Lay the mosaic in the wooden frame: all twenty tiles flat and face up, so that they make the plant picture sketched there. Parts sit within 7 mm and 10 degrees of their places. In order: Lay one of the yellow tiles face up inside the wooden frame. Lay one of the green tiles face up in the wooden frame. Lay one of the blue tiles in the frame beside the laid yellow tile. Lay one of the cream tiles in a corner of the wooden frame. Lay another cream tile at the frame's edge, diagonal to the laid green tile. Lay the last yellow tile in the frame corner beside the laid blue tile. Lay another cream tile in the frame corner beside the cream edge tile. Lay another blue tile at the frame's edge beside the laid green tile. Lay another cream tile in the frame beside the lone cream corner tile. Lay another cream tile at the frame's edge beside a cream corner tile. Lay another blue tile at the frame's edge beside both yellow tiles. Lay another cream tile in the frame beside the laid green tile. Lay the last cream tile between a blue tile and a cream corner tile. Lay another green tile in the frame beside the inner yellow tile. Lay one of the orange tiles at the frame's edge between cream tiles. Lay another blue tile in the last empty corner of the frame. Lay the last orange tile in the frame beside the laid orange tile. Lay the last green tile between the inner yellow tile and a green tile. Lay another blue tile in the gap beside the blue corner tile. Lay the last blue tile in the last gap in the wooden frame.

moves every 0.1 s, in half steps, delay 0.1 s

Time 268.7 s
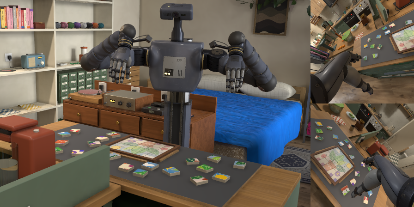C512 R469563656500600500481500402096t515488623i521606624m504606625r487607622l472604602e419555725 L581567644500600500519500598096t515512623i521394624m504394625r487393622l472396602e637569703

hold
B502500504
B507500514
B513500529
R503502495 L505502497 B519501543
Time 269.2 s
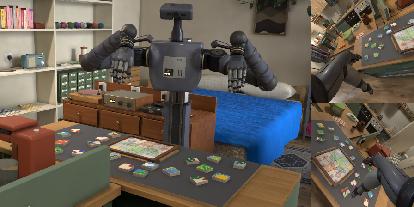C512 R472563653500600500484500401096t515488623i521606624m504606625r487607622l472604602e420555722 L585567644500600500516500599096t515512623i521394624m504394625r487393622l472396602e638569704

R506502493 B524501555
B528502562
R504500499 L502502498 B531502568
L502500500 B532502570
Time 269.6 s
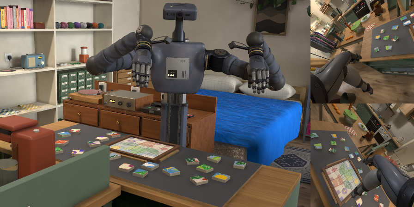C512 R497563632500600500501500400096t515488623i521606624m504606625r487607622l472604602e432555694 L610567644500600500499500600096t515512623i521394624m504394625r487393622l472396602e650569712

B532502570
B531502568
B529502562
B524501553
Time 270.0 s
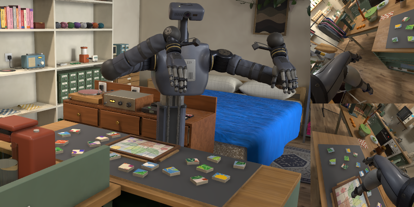C512 R531564614500600500522500403096t515488623i521606624m504606625r487607622l472604602e454555661 L639567649500600500478500597096t515512623i521394624m504394625r487393622l472396602e664569725

B519501542
L495498503 B514501530
R493498503 L493498503 B507501516
R493498503 L494498499 B505500501
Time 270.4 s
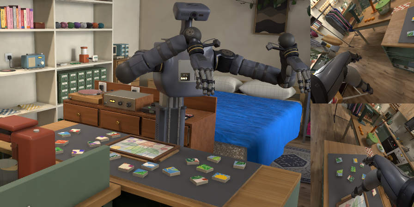C512 R551564607500600500534500406096t515488623i521606624m504606625r487607622l472604602e472555642 L654567655500600500466500594096t515512623i521394624m504394625r487393622l472396602e671569734

R493498503 B514500488
B529500475
R501506488 B542499463
R501510484 L502508482 B551498455
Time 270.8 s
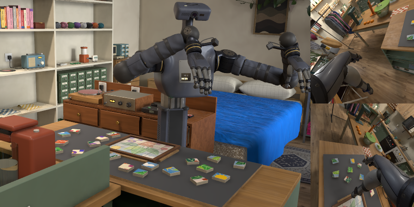C512 R547562603500600499531499405096t515488623i521606624m504606625r487607622l472604602e471555638 L651566647500600499469501595096t515512623i521394624m504394625r487393622l472396602e672569724

B555498453
B553498456
B545498461
B534499470
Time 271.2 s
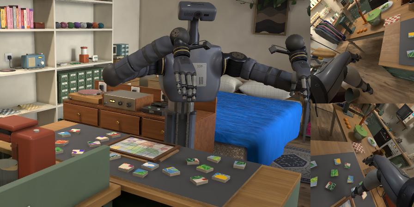C512 R532564578500600500517500402096t515488623i521606624m504606625r487607622l472604602e461555625 L641567607500600501483499598096t515512623i521394624m504394625r487393622l472396602e672569683

L502498509 B521500483
R505496507 B507500492
R504494509 L504496511 B500500490
B499500480
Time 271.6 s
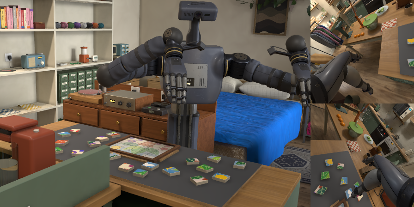C512 R524564569500600501511501401096t515488623i521606624m504606625r487607622l472604602e456555621 L635568591500600501489499599096t515512623i521394624m504394625r487393622l472396602e671569665

R495498503 L496498501 B500500466
B500500453
L493502492 B500500443
R496500501 B500500436
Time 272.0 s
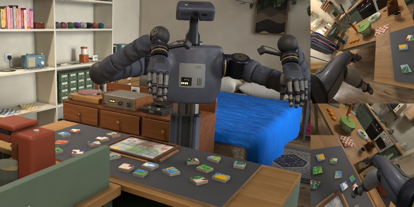C512 R506564573500600500499500400096t515488623i521606624m504606625r487607622l472604602e447555630 L619567582500600500501500600096t515512623i521394624m504394625r487393622l472396602e665570653

B500500431
B500500427
L498500500 B500500426
B500500428
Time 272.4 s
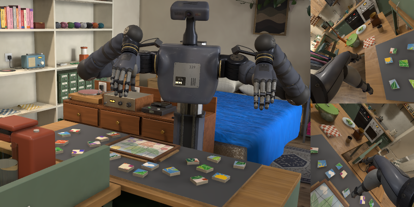C512 R475563586500600500477500403096t515488623i521606624m504606625r487607622l472604602e430555653 L587567569500600500523500597096t515512623i521394624m504394625r487393622l472396602e648570629

B500500432
B500500439
L503498503 B500500447
B500500457
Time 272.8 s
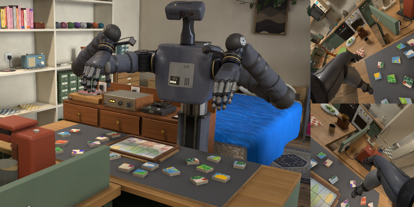C512 R449563602500600500458500409096t515488623i521606624m504606625r487607622l472604602e419555679 L556567564500600500542500591096t515512623i521394624m504394625r487393622l472396602e626570610

R502500498 B500500469
L504500499 B501500482
R504500499
R505500497 L504500499
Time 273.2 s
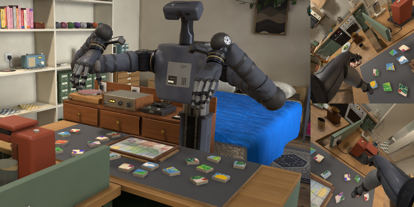C512 R440564611500600500451500413096t515488623i521606624m504606625r487607622l472604602e415555691 L543567563500600500549500587096t515512623i521394624m504394625r487393622l472396602e615569602

hold
hold
hold
hold
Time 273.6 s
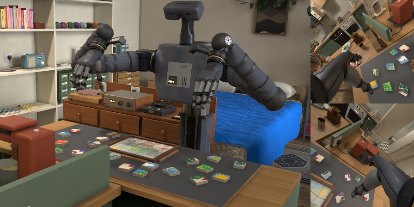C512 R441564610500600500451500413096t515488623i521606624m504606625r487607622l472604602e415555691 L544567563500600500549500587096t515512623i521394624m504394625r487393622l472396602e615569602

hold
hold
hold
Lr500504501
Li501500500m501500500r500524499l501512505
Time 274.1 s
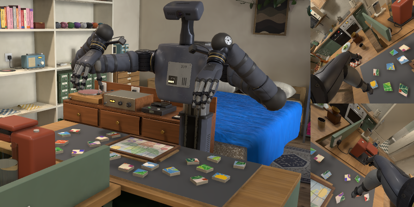C512 R441564610500600500451500413096t515488623i521606624m504606625r487607622l472604602e415555691 L544567563500600500549500587096t515512623i521394624m504394625r487393622l472396602e615569602

Li502500500m502500500r501558481l505543504
Lr502560455l507563481
Li502500500r502538451l505550456
Ll503523458
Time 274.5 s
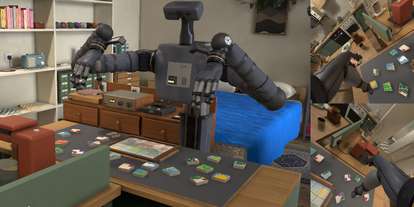C512 R440564610500600500451500413096t515488623i521606624m504606625r487607622l472604602e415555691 L544567563500600500549500587096t515512623i523395624m506394625r488449603l476439605e615569602

Lr501501488
Ll500499491
Lr501500498l500499496
Rr500497501 Lr500500498l500499497
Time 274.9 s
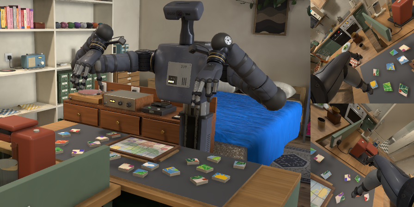C512 R440564610500600500451500413096t515488623i521606624m504606625r487607622l472604602e415555691 L544567563500600500549500587096t515512623i524395624m506394625r490460571l479462564e615569602

Ri501500500m501500500r500476499l501488505 Lr500500496
Ri502500500m502500500r501442481l505457504
Rr502440455l507437481 Lr500500498
Ri502500500r502462451l505450456
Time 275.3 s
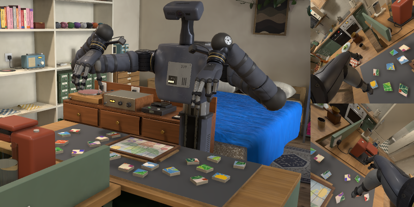C512 R440564610500600500451500413096t515488623i522605624m505606625r487578620l473588608e415555691 L544567563500600500549500587096t515512623i524395624m506394625r490460567l478461560e615569602

Rr501489467l503477458
Rr501499488
Rl500501491
R498504500500504500500t500505501i500491501m500494500r500500495l500501495 L502504502500504500500t500495501i500509501m500506500
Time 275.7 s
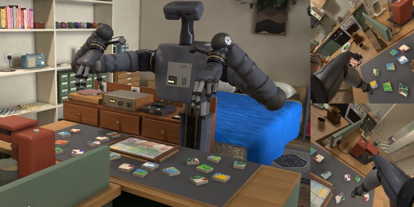C512 R440564610500600500451500413096t515488623i524605624m506606625r490540571l479538564e415555691 L544567563500600500549500587096t515512623i524395624m506394625r490460566l478461560e615569602

R492516500500514500500t500512501i500485501m500488500 L506514511500514500500t500488501i500515501m500512500
R480534500500530500500i500486500m500488500 L511530523500530500500i500514500m500512500
R464560496500554500500t500513500i500489500m500488500r500500499e497492505 L522558540500554500500t500487500i500511500m500512500
R452582496500576500500t500512500i500495500m500488500e498466502 L531580554500572500500t500489500i500505500m500511500
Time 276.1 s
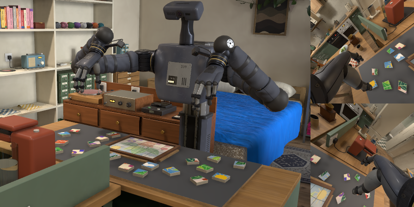C512 R438568610500600500441500419080t515498624i524591625m506596625r490540566l478539560e415557691 L545570566500600500559500581081t515502624i524409625m506404625r490460566l478461560e620571604

R446592497500586500500t500507500i500495500m500495500e502466492 L536588563500582500500t500493500i500505500m500505500
R442598496500588500500t500505500m500495500e513476476 L535592565502588500500t500495500m500505500
R440600495500590500500t500504500m500499500e522488464 L533594564502588500500t500495500i500503500m500501500r500499499l500500499
R440602495500590502500t500501500e530502453 L534598562502588502500t500499500i500501500r500499500
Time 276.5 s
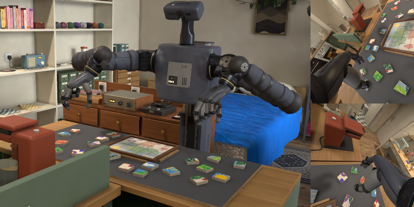C512 R427588609501600500405501469062t515508624i524585625m506586625r490540566l478539559e416551689 L552589579501600500594499533063t515492624i524415625m506413625r490460566l478461560e638575618

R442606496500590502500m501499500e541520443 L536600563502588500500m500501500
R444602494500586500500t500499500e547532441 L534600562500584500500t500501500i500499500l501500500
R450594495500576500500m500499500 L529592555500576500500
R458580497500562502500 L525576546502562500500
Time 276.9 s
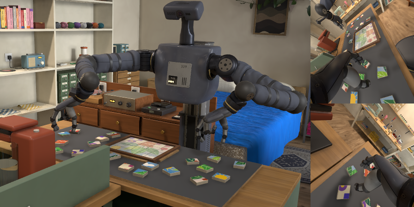C512 R414611608501600500407501536060t515509624i524584625m507585625r490540566l478539559e425554678 L559611593500600499595500468060t515491624i524416625m506415625r490459566l479461559e644578626

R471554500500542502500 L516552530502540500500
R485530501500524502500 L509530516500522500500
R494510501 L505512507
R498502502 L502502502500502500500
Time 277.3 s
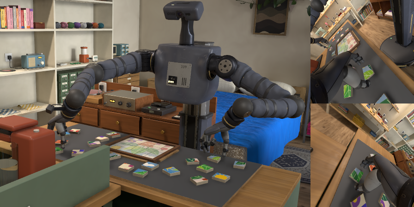C512 R407623607500600500424500565060t515509624i524584625m506584625r490540566l478539559e434562669 L563623600499600500579500439060t515491624i524416625m506415625r490459566l479461559e644582627

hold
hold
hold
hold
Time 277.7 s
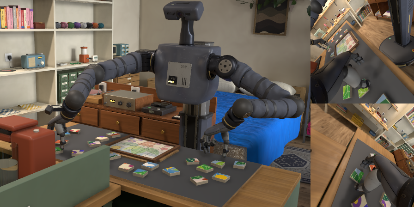C512 R407624607500600500425500566060t515509624i524584625m506584625r490540566l478539559e434562669 L564624600499600500578501438060t515491624i524416625m506415625r490459566l479461559e644582627

hold
L500496498498488500500t500498500i500501500
L501494494498474502500t500494500i500503500m500503500r500500499
L503494486497452503500t500499500i500502500m500502500r500501500
L504496482497434505500e548440535
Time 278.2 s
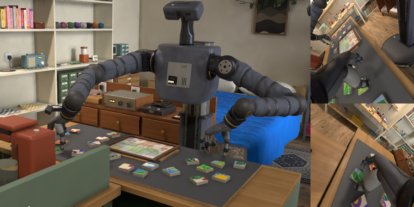C512 R407624607500600500425500566060t515509624i524584625m506584625r490540566l478539559e434562669 L564623599499600499586500450056t515488624i524417625m506417625r490459566l479461559e646580629

L504496482496436507500e544430532
L503498486496450507500t500501500e529422516
L498500489499460506500e521456517
L498500489499462506500e512518529
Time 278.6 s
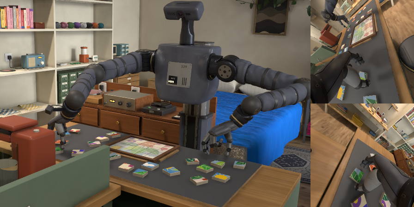C512 R407624607500600500425500566060t515509624i524584625m506584625r490540566l478539559e434562669 L564622595496600496600504491057t515489624i524418625m506417625r490460566l479461559e655565635

L501500486499454506500e512550541
L506502483500434508500e511556552
L505502478499420512500e506564557
L503500478499422512500e498568549
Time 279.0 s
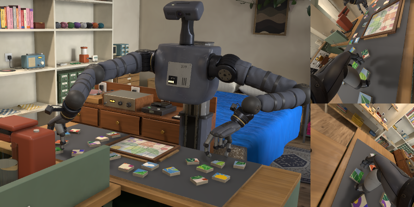C512 R407624607500600500425500566060t515509624i524584625m506584625r490540566l478539559e434562669 L565623591492599493594510534057t515489624i524418625m506417625r490460566l479461559e657572643

L502500480500432510500
L501502486500452508500
L500500492501474504500
L500500498502490502500
